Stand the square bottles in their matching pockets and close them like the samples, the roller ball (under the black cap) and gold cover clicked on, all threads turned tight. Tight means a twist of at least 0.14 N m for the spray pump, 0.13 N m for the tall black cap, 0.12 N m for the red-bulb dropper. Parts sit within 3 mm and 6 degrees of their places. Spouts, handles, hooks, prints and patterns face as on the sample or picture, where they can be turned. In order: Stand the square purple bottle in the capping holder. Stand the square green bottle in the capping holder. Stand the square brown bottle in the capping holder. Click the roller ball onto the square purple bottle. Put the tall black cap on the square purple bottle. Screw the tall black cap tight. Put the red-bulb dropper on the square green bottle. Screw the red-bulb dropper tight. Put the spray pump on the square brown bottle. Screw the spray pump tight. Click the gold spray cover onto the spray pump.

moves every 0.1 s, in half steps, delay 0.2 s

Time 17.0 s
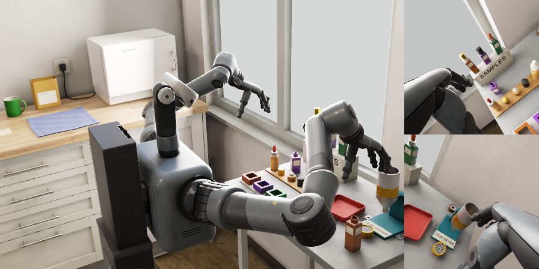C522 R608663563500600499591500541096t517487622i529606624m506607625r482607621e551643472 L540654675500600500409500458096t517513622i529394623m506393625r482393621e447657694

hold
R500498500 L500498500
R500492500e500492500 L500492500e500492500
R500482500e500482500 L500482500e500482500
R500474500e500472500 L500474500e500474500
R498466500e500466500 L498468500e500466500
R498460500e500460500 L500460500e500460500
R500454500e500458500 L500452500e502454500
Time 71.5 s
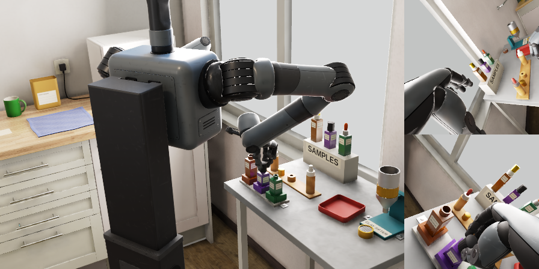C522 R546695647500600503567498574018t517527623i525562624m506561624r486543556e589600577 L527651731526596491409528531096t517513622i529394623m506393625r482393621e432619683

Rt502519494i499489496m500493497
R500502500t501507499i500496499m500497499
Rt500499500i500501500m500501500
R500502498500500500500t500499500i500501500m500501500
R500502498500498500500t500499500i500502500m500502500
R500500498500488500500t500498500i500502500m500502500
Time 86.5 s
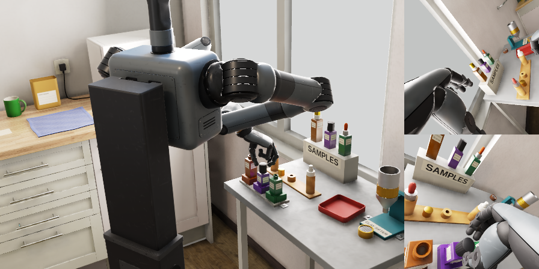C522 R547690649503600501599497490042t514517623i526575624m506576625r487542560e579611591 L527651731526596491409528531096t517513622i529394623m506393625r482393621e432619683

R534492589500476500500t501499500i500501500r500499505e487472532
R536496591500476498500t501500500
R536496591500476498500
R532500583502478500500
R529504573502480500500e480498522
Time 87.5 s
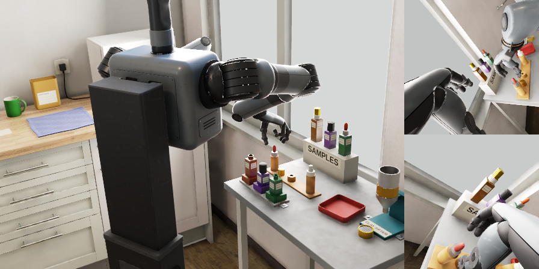C522 R561689686504600500597496522048t517514624i526579625m506579625r487541566e571606604 L527651731526596491409528531096t517513622i529394623m506393625r482393621e432619683

hold
hold
hold
R500526500t500505500i499495500m500494500
R500550498
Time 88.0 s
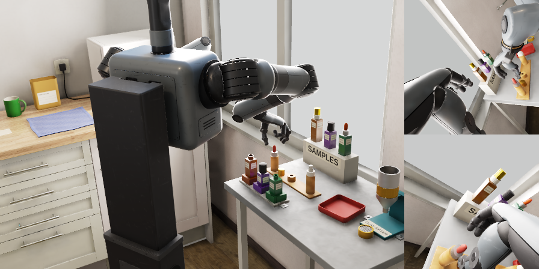C522 R561690686504600501597496522048t517514624i526579625m506579625r487541566e571606604 L527651731526596491409528531096t517513622i529394623m506393625r482393621e432619683

R500556498t500505500i499495500m500494500
R500546500t500505500i499494500m500494500
R500526500t500504500i499494500m500494500
Rt500504500i499494500m500494500
Rt500505500i499494500m500494500
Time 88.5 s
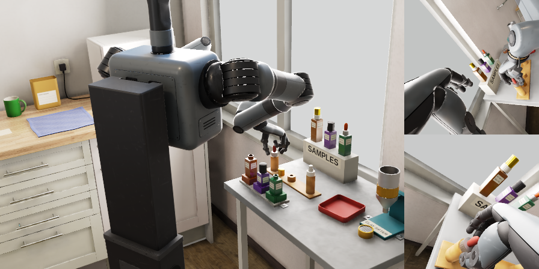C522 R561702686504600500597496522032t517521624i526570625m506569625r487541566e567613605 L527651731526596491409528531096t517513622i529394623m506393625r482393621e432619683

Rt500505500i499494500m500494500
R500500500t500505500i499493500m500494500
Rt500505500i499493500m500494500
Rt500500499i500497499m500494499
R500496500t501511497i500495498m500496498r500500499
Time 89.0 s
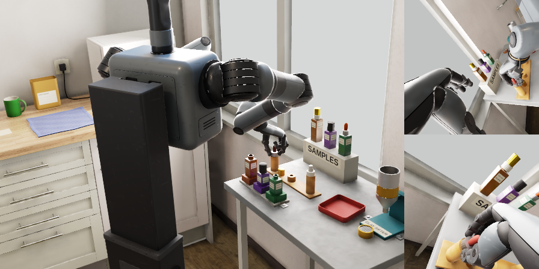C522 R561702686504600501597496522019t517526624i525562626m506561625r487541566e567613605 L527651731526596491409528531096t517513622i529394623m506393625r482393621e432619683

R500478500t502521494i499491497m500493496r500500497e508480502
R498454500t503529490i499487495m500490494
R500430498t503527491m500489494r500500497
R500420494500494502500i499485494m500488494r500500497
R500434476500458502500i499485495e557444457
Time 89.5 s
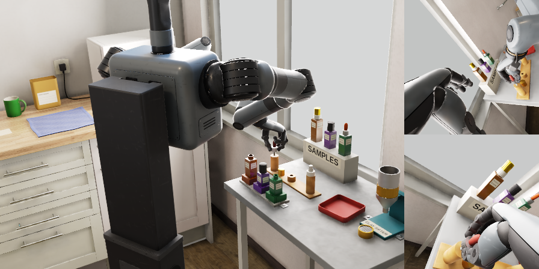C522 R561690686504600501597496523015t516529623i525561625m506560624r487541563e570607604 L527651731526596491409528531096t517513622i529394623m506393625r482393621e432619683

R497456454498420500500i499486495m500488495r500500497e577436423
R497472438500400500500e576442403
R495482430500394500500r500501497e568446387
R493488428500390502500e552448391
R491492432498388502500e536446401 L498500500
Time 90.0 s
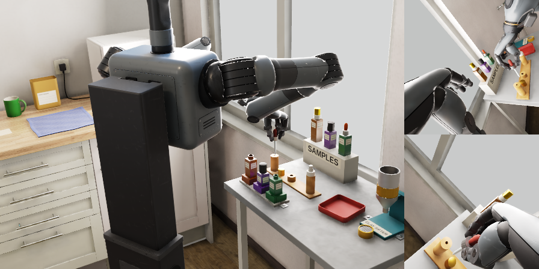C522 R560680672503600503552496585015t516528623i525561625m506560624r487541559e587592584 L527651731526596491409528531096t517513622i529394623m506393625r482393621e432619683

R491492434498388502500r500501498e521440422
R491492436500390502500e505432456
R493492436500390502500
R495490438500390502500
R497488438500390500500e471428551
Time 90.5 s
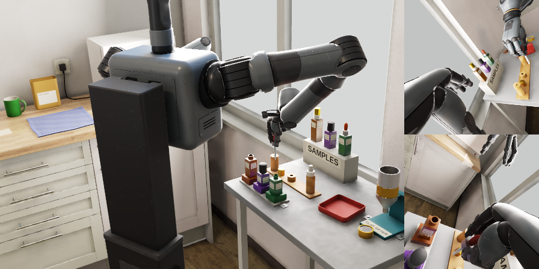C522 R557678656499600503462497592015t516528623i525561625m506560624r486542556e592574568 L527651731526596491409528531096t517513622i529394623m506393625r482393621e432619683

R497488436498390500500e483470534
R497492430496388500500e496510520
R497494430496390500500e504530512
R499498434496398498500e508542508
R499502442496406498500e508544506
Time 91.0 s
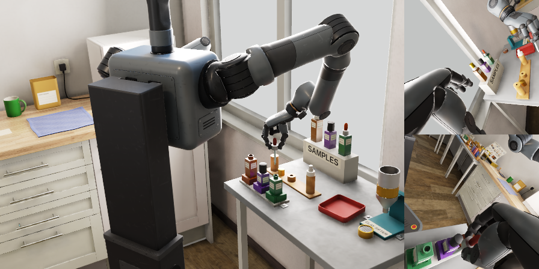C522 R555675639497600502401497515015t516528623i525561625m506560624r486542556e589568575 L527651731526596491409528531096t517513622i529394623m506393625r482393621e432619683

R499508458496428498500e500530518
R499512472498450500500
R500508486498474500500
hold
hold
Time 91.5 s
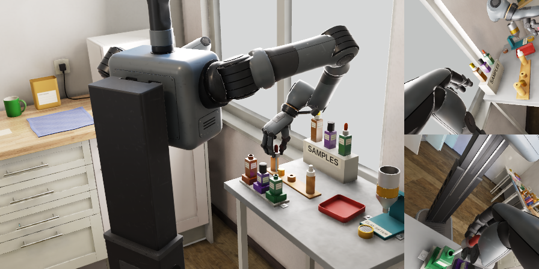C522 R555676628498600499409497458015t516528623i525561625m506560624r486542556e589575577 L527651731526596491409528531096t517513622i529394623m506393625r482393621e432619683

R498516500498500500500
R496534500
R498554502498500502500
R500566502
R500560500
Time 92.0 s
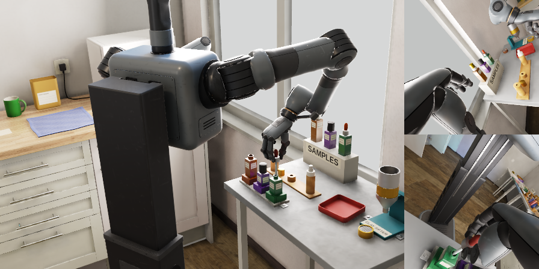C522 R554683628497600497410496457015t516528623i525561625m506560624r486542556e589580581 L527651731526596491409528531096t517513622i529394623m506393625r482393621e432619683

R500546498
R500526498502506498500
R500510498500512498500
R500504500500520500500
R500504500500526500500
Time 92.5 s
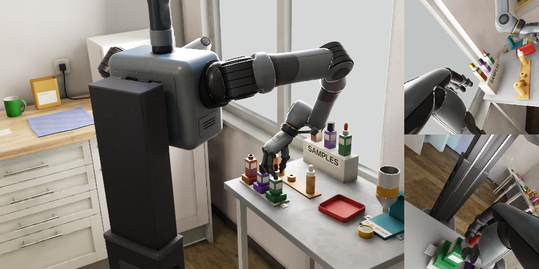C522 R554694628497600497408496461015t516528623i525561625m506560624r486542556e588587583 L527651731526596491409528531096t517513622i529394623m506393625r482393621e432619683

R500504500500530500500
R500504500500532500500
R500506498500534500500
R500506498502534500500
R500506500502532500500
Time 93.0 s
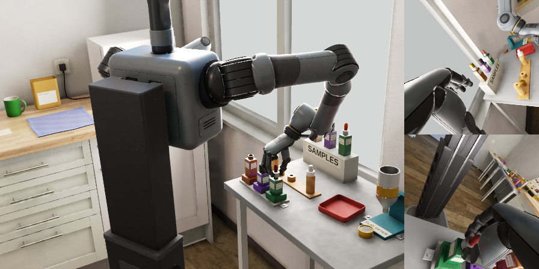C522 R554696628496600498400496492015t516528623i525561625m506560624r486542556e591588576 L527651731526596491409528531096t517513622i529394623m506393625r482393621e432619683

R500508500500526500500
R500506500500516500500
hold
hold
hold
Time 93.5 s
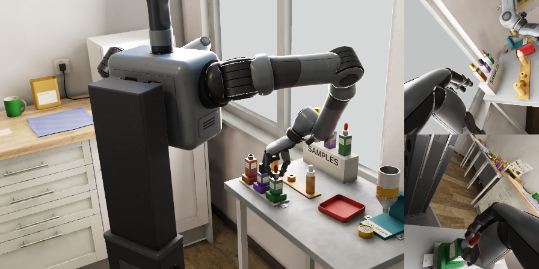C522 R554696628496600499400496509015t516528623i525561625m506559624r486542556e592588570 L527651731526596491409528531096t517513622i529394623m506393625r482393621e432619683

R500504500500520500500
R500502500500546500500
R500502498500570500500
R500502498500586502500
R500502500500598502500
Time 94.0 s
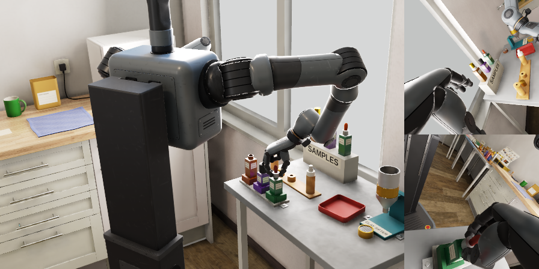C522 R554696629496600500408497539015t516528623i525561625m506560624r486542556e593587562 L527651731526596491409528531096t517513622i529394623m506393625r482393621e432619683

R500502500500606500500t505527491i499486495
R500504500500608500500
R500502500500608500500
R502502498500610500500
R500504500500608500500e490564488
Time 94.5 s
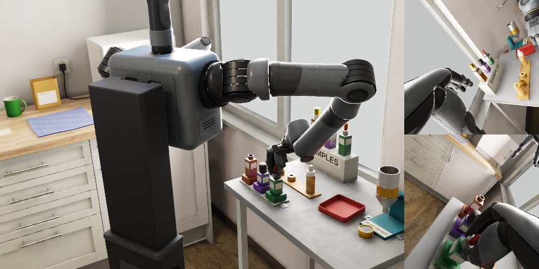C522 R555696629498600503491497599015t517528623i525561625m506559624r486542556e593593542 L527651731526596491409528531096t517513622i529394623m506393625r482393621e432619683

R500502500500608500500
R500502500500610498500
R500504500500608498500e483586554
R498504500500608500500
R500502500498610500500e463592567
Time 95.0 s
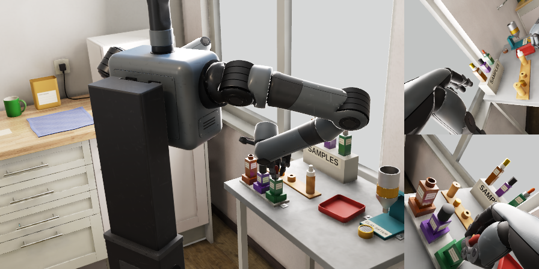C522 R555695629501600504573497568015t517529624i525561625m506559624r486542556e590612546 L527651731526596491409528531096t517513622i529394623m506393625r482393621e432619683

R500502500498608498500
R498502500498594498500
R498504500498578500500e461552543
R498504500498568500500e493494566
R500502500498560500500e513456578
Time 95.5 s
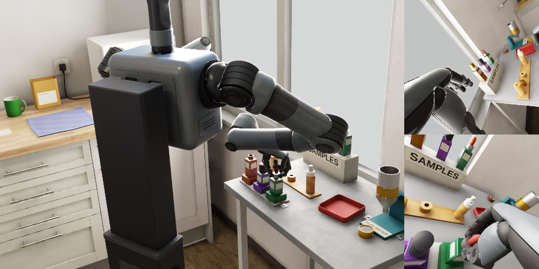C522 R555696628503600501597497477015t517529624i525561625m506559624r486542556e579632559 L527651731526596491409528531096t517513622i529394623m506393625r482393621e432619683

R500502500498546500500e511460560
R500502500498524500500
R500502500500508500500t502526490m500489495
hold
hold
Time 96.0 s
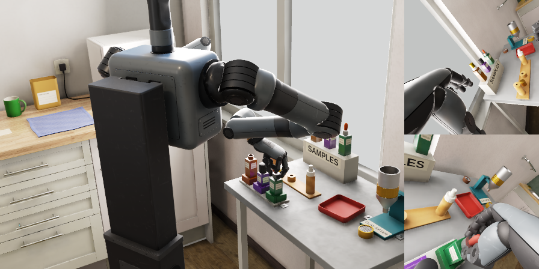C522 R555696628504600500587496451015t517528623i525561625m506559624r486542556e581626571 L527651731526596491409528531096t517513622i529394623m506393625r482393621e432619683

R500502500
Rt503525492m500490496
R500500500t501512497i499493498m500495498
Rt500499500i500501500m500499500
R500500500m500501500
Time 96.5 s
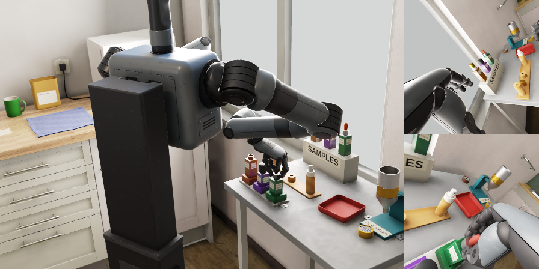C522 R555696628504600500587496451017t517527624i525562625m506560625r486542556e581626571 L527651731526596491409528531096t517513622i529394623m506393625r482393621e432619683

Rt500499500i500502500m500502500
R500500500500492500500t500499500i500502500m500502500e506490504
R500500500500482500500t500498500i500503500m500503500
R500498500500466500500t500493500i501509500m500511500r500499504
R500498500500446500500i501508500m500510500r500499505
R500498500500426500500t500498500m500506500r500499505e528452481
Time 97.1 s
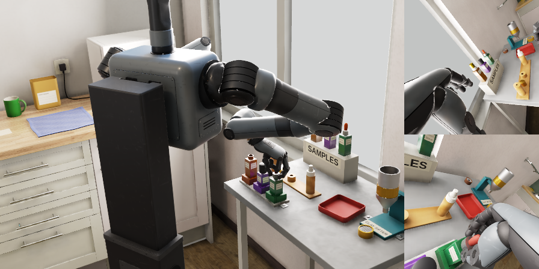C522 R555695628504600500593496464026t517524624i525567625m506565625r487542557e583623571 L527651731526596491409528531096t517513622i529394623m506393625r482393621e432619683

R500500500500408500500i500501500r500499506
R500500500500398500500t500502500r500499505e533432457
R500500500500396500500
R500498500500396500500r500500502e525426442
R498498500500394500500
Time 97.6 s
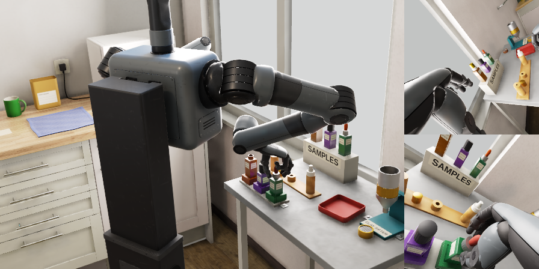C522 R555695629503600502592496538033t517521624i526572625m506571625r487540565e591607562 L527651731526596491409528531096t517513622i529394623m506393625r482393621e432619683

R498498500500394502500e511432440
R500500498502394502500
R500498500502394502500e501448460
R502498500500394502500
R502500500500394502500
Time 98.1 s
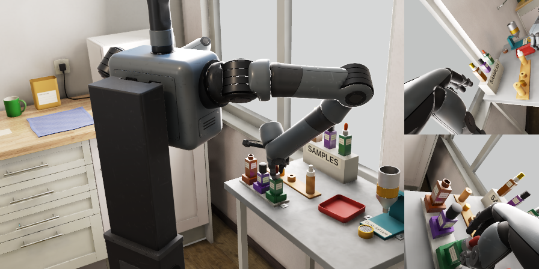C522 R554695629501600504518496598033t517522624i526571625m506571625r487540567e594590548 L527651731526596491409528531096t517513622i529394623m506393625r482393621e432619683

R502500500500394502500
R504500500500396500500
R504500502500396502500
R502498502500396502500
R500498504500396502500
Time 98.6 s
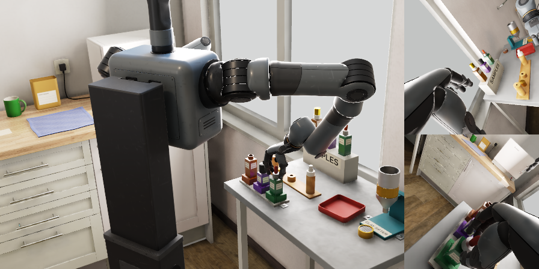C522 R555696628497600502421496561033t517522624i526571625m506571625r487540567e594592551 L527651731526596491409528531096t517513622i529394623m506393625r482393621e432619683

R500498506498396500500
R500498506498394500500
R498498506500400500500
R498498504500410500500
R498498504498426500500
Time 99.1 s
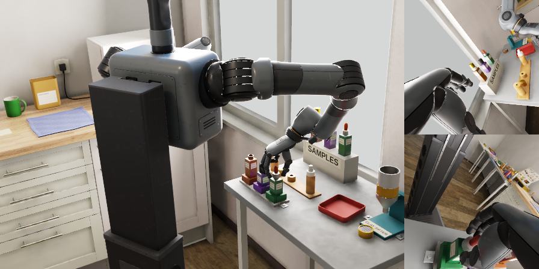C522 R555696628496600499403496476033t517522624i526571625m506571625r487540567e591596573 L527651731526596491409528531096t517513622i529394623m506393625r482393621e432619683

R498498504498444498500
R498500502500466498500
hold
R500500500500498500500
hold
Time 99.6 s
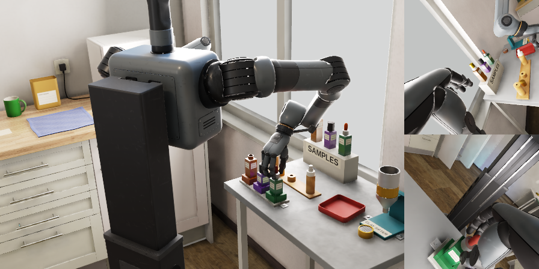C522 R555696628497600497429496430033t517522624i526571625m506571625r487540567e587597584 L527651731526596491409528531096t517513622i529394623m506393625r482393621e432619683

Ri500498500m500499500
Rt500505500i499494500m500495500
R500502500500500498500i499494500m500495500
Rt500505500i499494500m500495500
Rt500504500i499493500m500494500
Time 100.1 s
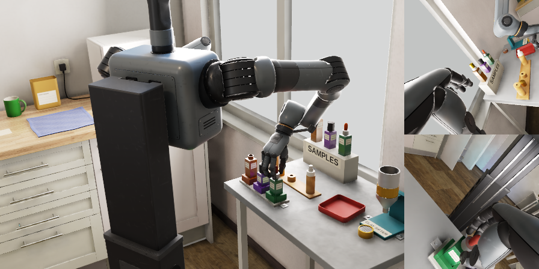C522 R555696628498600497429496430025t517525624i525567625m506567625r487540567e587597584 L527651731526596491409528531096t517513622i529394623m506393625r482393621e432619683

Rt500504500i499493500m500495500
Rt500499500i500499499m500494500
R500500500500516500500t500502499i500496498m500499499
R500502500500538500500t501513496i499492497m500495497r500500498e512496474
R500502498500562500500t502523493i499488497m500492496r500500497
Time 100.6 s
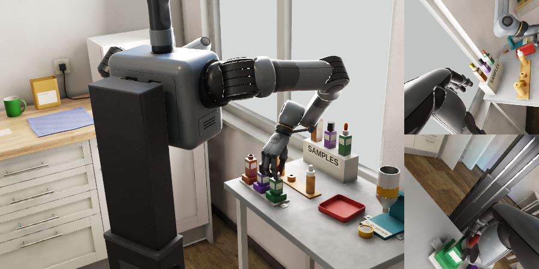C522 R555696628498600497428497431020t517526624i525562625m506562625r487540567e587597583 L527651731526596491409528531096t517513622i529394623m506393625r482393621e432619683

R500500498500584500500t503520494i499490497m500493497
R500500498500600500500t504520495i499489497m500492497r500500497
R500500498502610500500t504522493i499487496m500490496r500500497
R500500500502614500500t504524492i499486495m500489495
R502500500500614500500t504525491i499485494r500500497
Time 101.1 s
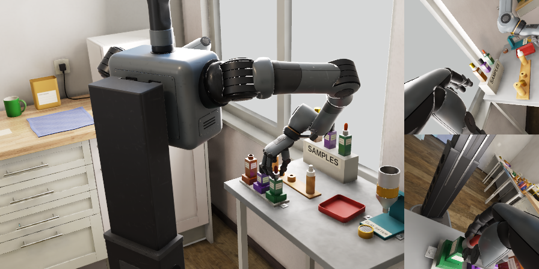C522 R555696628497600498400497496016t516529623i525561625m506562624r487540563e593595564 L527651731526596491409528531096t517513622i529394623m506393625r482393621e432619683

R502500500500614500500t505525491
R500500500502614500500i499486495r500501497
R498500500502614500500
R498500502502616500500e502472506
R500500502500616500500r500501498
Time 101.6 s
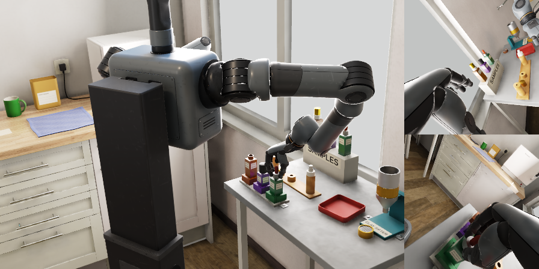C522 R555696628497600501449498586016t516529623i525561625m506561624r487541558e594589548 L527651731526596491409528531096t517513622i529394623m506393625r482393621e432619683

R502500498498614500500e501522530
R500500496498614498500
R498500498498614498500e495560556
R498500498498614498500
R498500500498612498500e479572572
